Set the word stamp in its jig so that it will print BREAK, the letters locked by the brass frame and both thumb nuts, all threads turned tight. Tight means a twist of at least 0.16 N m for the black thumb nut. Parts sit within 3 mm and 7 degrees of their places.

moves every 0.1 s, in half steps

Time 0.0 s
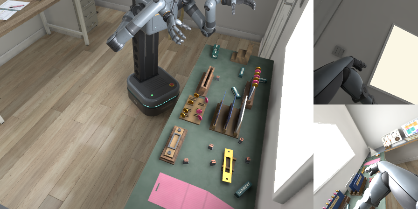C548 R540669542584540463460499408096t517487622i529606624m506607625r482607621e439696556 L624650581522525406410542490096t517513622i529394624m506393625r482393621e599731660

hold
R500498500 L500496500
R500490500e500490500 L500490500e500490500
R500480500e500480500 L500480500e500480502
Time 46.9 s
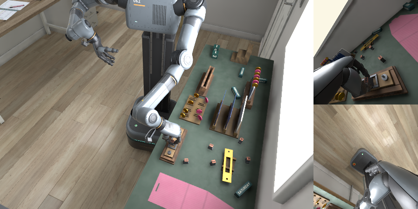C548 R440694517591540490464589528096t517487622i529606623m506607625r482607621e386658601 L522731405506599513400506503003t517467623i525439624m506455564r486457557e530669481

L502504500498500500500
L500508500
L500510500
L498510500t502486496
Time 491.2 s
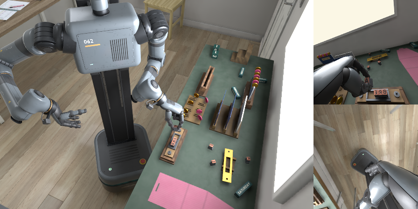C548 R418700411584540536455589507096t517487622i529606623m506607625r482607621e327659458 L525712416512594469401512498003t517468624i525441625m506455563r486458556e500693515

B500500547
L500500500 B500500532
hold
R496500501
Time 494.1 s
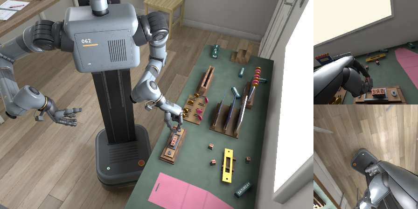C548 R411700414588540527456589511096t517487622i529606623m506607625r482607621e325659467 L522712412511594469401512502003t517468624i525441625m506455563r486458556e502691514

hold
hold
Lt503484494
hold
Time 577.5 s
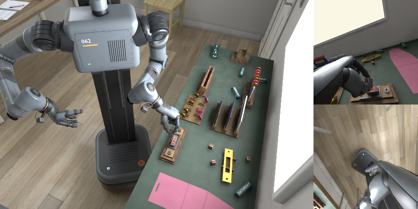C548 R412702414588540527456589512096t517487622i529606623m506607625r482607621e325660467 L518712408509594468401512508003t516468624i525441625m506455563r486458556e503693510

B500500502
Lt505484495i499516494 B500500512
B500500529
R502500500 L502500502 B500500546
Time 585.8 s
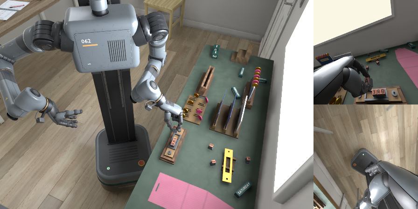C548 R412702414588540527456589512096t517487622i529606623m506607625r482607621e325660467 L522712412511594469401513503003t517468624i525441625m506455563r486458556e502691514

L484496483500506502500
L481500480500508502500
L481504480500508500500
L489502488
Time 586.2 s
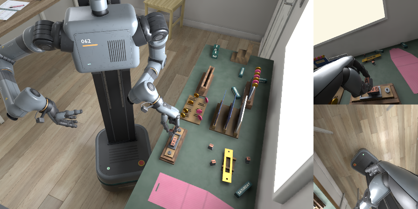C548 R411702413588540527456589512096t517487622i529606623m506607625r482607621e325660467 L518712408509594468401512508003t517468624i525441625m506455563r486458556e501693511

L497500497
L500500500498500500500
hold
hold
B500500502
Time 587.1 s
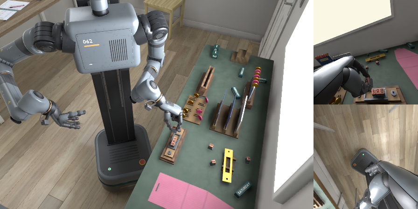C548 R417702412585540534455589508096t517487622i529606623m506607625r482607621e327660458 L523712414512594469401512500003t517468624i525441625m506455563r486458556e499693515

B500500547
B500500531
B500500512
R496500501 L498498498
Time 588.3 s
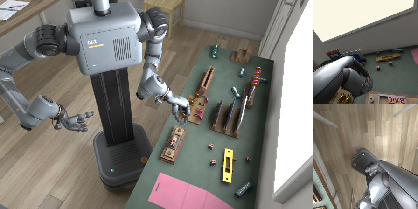C548 R424702409582540542455589504096t517487622i529606623m506607625r482607621e330660447 L532711424515594471401512488003t517468624i525441625m506455563r486458556e496692522

L516504523500492498500
L509502514
hold
hold
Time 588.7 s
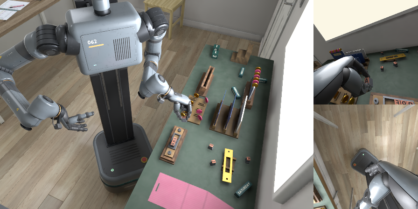C548 R424702410582540542455589504096t517487622i529606623m506607625r482607621e330660447 L534712427517594471402513485003t517468624i525441625m506455563r486458556e495691524

hold
B500500495
B500500481
B500500462
R498500500 B500500449
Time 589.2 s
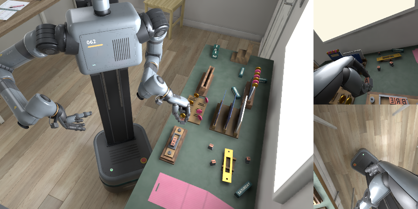C548 R421702410584540538455589506096t517487622i529606623m506607625r482607621e328660453 L531712422515594470401513490003t517468624i525441625m506455563r486458556e497691521

R496500501 B500500448
L498500500 B500500460
L500500500 B500500479
R504500499
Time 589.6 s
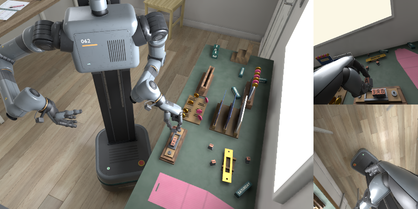C548 R411702414588540527456589512096t517487622i529606623m506607625r482607621e325659468 L522712412512594468401513503003t517468624i525441625m506455563r486458556e501691514

hold
L502500502
L500500502
hold
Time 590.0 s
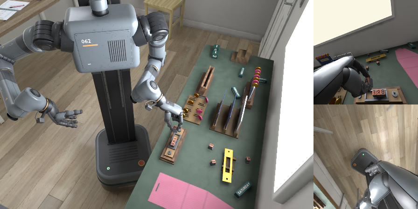C548 R411702413588540527456589512096t517487622i529606623m506607625r482607621e325660467 L522712412512594468401513502003t517468624i525441625m506455563r486458556e501691515

hold
hold
L492498492500504502500
L483496481502506502500
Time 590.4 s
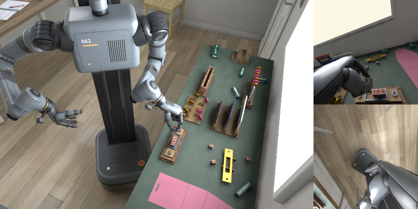C548 R412702413588540527456589512096t517487622i529606623m506607625r482607621e325660467 L522712412511594468401513503003t517468624i525441625m506455563r486458556e501691514

L481498478500508502500
L481504480498508500500
L489504488
L497500497
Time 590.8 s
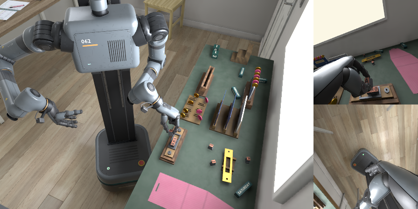C548 R411702413588540527456589512096t517487622i529606623m506607625r482607621e325660467 L518712407509594468401512508003t517468624i525441625m506455563r486458556e501693511

hold
hold
B500500502
B500500511
B500500528
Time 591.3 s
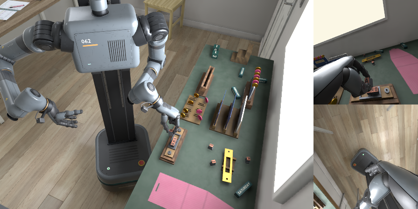C548 R412702413587540528456589511096t517487622i529606623m506607625r482607621e325660466 L519712408509594468401512507003t517468624i525441625m506455563r486458556e500693511

R502500500 B500500545
L502500502 B500500553
B500500548
B500500533
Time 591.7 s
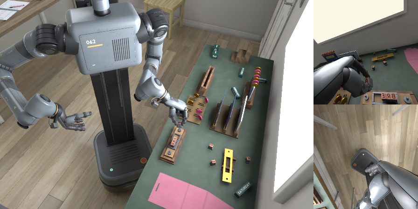C548 R423702410582540540455589505096t517487622i529606623m506607625r482607621e329660449 L529712420514594470401512493003t517468624i525441625m506455563r486458556e496693520

B500500513
L498500498
L498500498
hold
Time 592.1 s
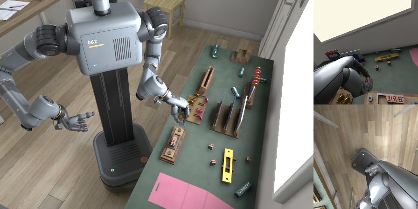C548 R425702409581540542455589504096t517487622i529606623m506607625r482607621e330660447 L530712422515594470401512490003t517468624i525441625m506455563r486458556e495693521

hold
hold
hold
L506498509500496500500
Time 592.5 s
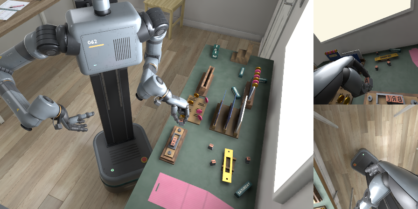C548 R425702409582540542455589504096t517487622i529606623m506607625r482607621e330660447 L530712422515594470401512490003t517468624i525441625m506455563r486458556e495693521

L513496520502494500500
L516498525502494500500
L516502523500492500500
L509504514
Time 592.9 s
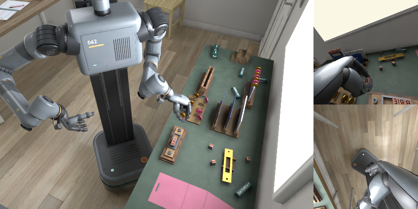C548 R425702409582540542455589504096t517487622i529606623m506607625r482607621e330660447 L533712427516594471402512485003t517468624i525441625m506455563r486458556e494691524

hold
hold
hold
B500500495
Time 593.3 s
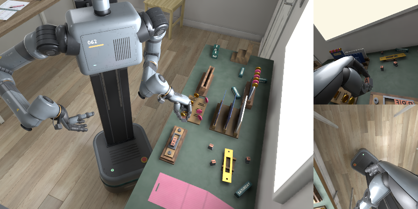C548 R425702409582540542455589504096t517487622i529606623m506607625r482607621e330660447 L534712427516594471402512485003t517468624i525441625m506455563r486458556e494691524

B500500481
B500500462
R498500500 L498498498 B500500449
R496500501 B500500449
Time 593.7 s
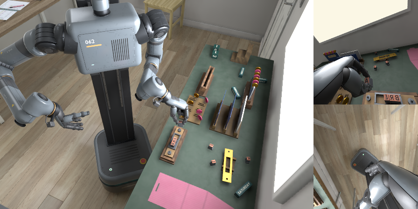C548 R417702411585540534455589508096t517487622i529606623m506607625r482607621e327660458 L528712419513594470401512494003t517468624i525441625m506455563r486458556e498691519

B500500460
B500500479
R504500499
L504502501
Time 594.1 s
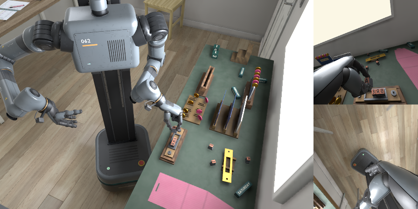C548 R411702414588540527456589512096t517487622i529606623m506607625r482607621e325660467 L522712412511594469401513502003t517468624i525441625m506455563r486458556e500691514

hold
hold
hold
hold
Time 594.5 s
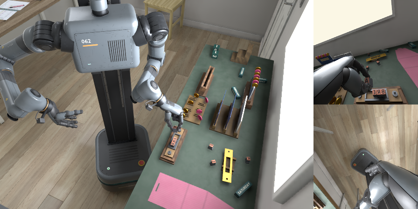C548 R412702413588540528456589511096t517487622i529606623m506607625r482607621e325660466 L523712412511594469401512502003t517468624i525441625m506455563r486458556e500691514

hold
L492498492500504500500
L483496481500506500500e516510480
L481498478500508500500e517510478
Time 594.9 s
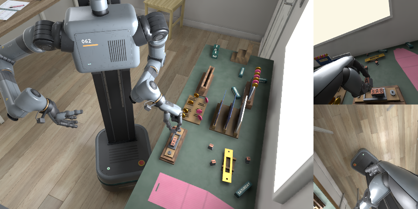C548 R412702413588540528456589511096t517487622i529606623m506607625r482607621e325660466 L521711410510594468401512504003t517468624i525441625m506455563r486458556e501692513

L481502480500508500500e509506484
L487504489
hold
L500498500
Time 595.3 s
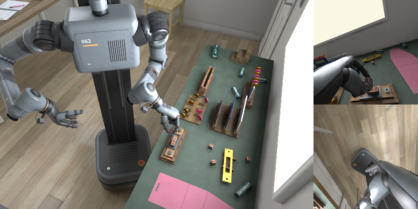C548 R412702413588540528456589511096t517487622i529606623m506607625r482607621e325660466 L518712408510594468401513508003t517468624i525441625m506455563r486458556e502693510

hold
hold
hold
B500500505
L500500500 B500500520
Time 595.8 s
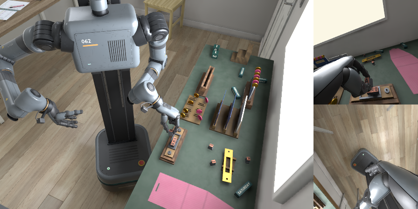C548 R412702413587540528456589511096t517487622i529606623m506607625r482607621e325660466 L518712408510594468401512507003t517468624i525441625m506455563r486458556e502693510

B500500539
B500500551
R504500499 L504502501 B500500551
B500500540
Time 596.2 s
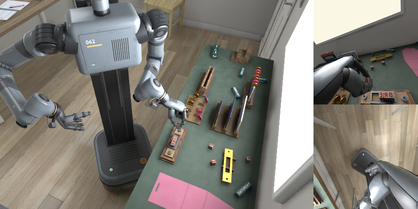C548 R422702410583540539455589505096t517487622i529606623m506607625r482607621e329660451 L528712419514594470401512494003t517468624i525441625m506455563r486458556e498693519

B500500522
L496498499
R496500501
hold
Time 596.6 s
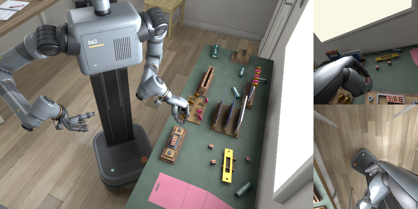C548 R425702409581540543455589503096t517487622i529606623m506607625r482607621e330660446 L530712423515594470401512490003t517468624i525441625m506455563r486458556e497693521

hold
hold
hold
hold
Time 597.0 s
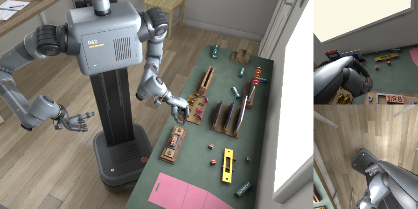C548 R425702409581540542455589504096t517487622i529606623m506607625r482607621e330660447 L530712422515594470401512490003t517468624i525441625m506455563r486458556e497693521

L506498509500498500500
L513496520500494502500
L516498525500492500500
L514504524500492498500
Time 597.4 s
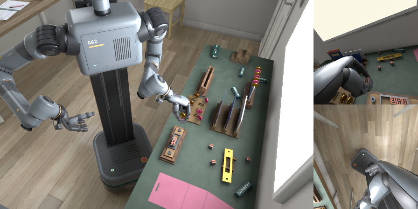C548 R425702409581540542455589504096t517487622i529606623m506607625r482607621e330660447 L533711426516594471402512487003t517468624i525441625m506455563r486458556e496692523

L509502514
L503500505
hold
hold
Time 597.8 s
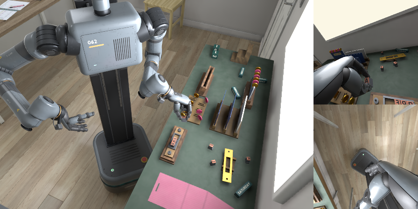C548 R425702409581540542455589504096t517487622i529606623m506607625r482607621e330660447 L534712428517594471402513485003t517468624i525441625m506455563r486458556e496691525

B500500495
B500500481
L500500498 B500500462
R498500500 B500500449
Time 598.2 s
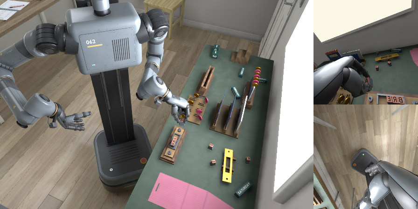C548 R419702411584540536455589507096t517487622i529606623m506607625r482607621e328660452 L529712420514594470401513492003t517468624i525441625m506455563r486458556e498691521

R496500501 B500500449
B500500460
B500500479
R504500499
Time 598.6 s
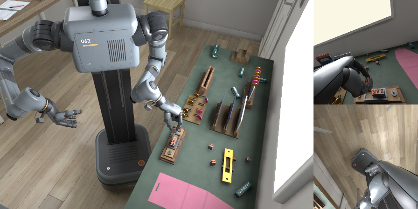C548 R411702414588540527456589512096t517487622i529606623m506607625r482607621e325659467 L522712412511594468401513502003t517468624i525441625m506455563r486458556e502691514

L502500502
hold
hold
hold
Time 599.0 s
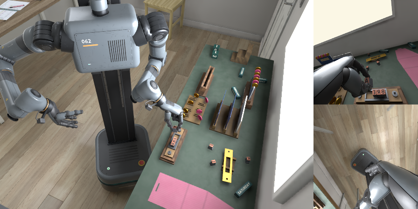C548 R412702413587540528456589511096t517487622i529606623m506607625r482607621e325660466 L522712412511594469401513502003t517468624i525441625m506455563r486458556e502691514

L500500500
hold
hold
hold
L498500498
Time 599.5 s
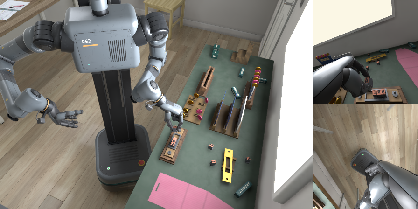C548 R412702413587540528456589511096t517487622i529606623m506607625r482607621e325660466 L523712412511594469401513502003t517468624i525441625m506455563r486458556e502691514

L492498492500504500500
L484496483502506502500
L481500478500508502500
L481502478498508500500
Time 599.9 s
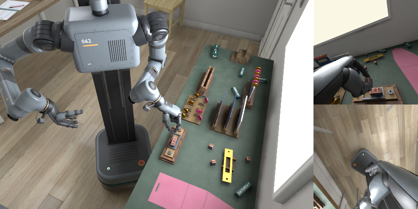C548 R412702413587540528456589511096t517487622i529606623m506607625r482607621e325660466 L519711409510594468401512506003t517468624i525441625m506455563r486458556e502693511

L487502489
hold
hold
hold
hold
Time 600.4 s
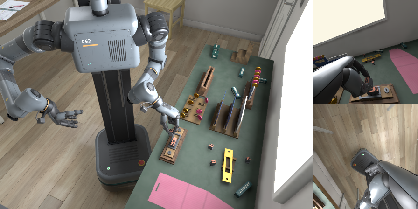C548 R412702413587540528456589511096t517487622i529606623m506607625r482607621e325660466 L518712408509594468401512508003t517468624i525441625m506455563r486458556e501693510

B500500502
B500500512
B500500529
R502500500 L502500502 B500500545
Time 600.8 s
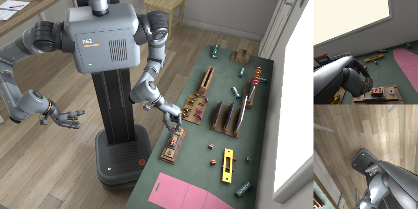C548 R416702412586540532456589509096t517487622i529606623m506607625r482607621e326660462 L522712412511594468401512502003t517468624i525441625m506455563r486458556e501693513

B500500552
B500500548
B500500534
B500500514
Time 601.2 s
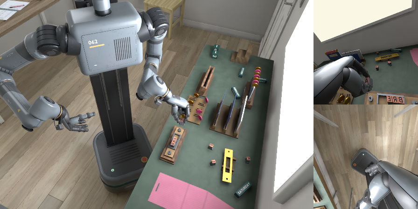C548 R426702409581540543455589503096t517487622i529606623m506607625r482607621e330660446 L531712423515594470401512489003t517468624i525441625m506455563r486458556e496693521

L498500498
hold
hold
hold
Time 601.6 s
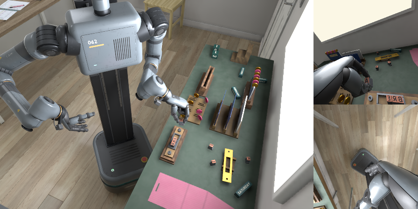C548 R425702409581540543455589503096t517487622i529606623m506607625r482607621e330660446 L530712423515594470401512490003t517468624i525441625m506455563r486458556e496693521

hold
hold
L506498509500498500500
L513496520502494502500
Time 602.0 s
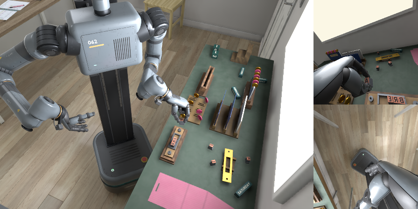C548 R425702409581540543455589503096t517487622i529606623m506607625r482607621e330660446 L531711424515594470401512489003t517468624i525441625m506455563r486458556e496693521

L516498523502492500500
L513502522500494498500
L509502514500496498500
hold
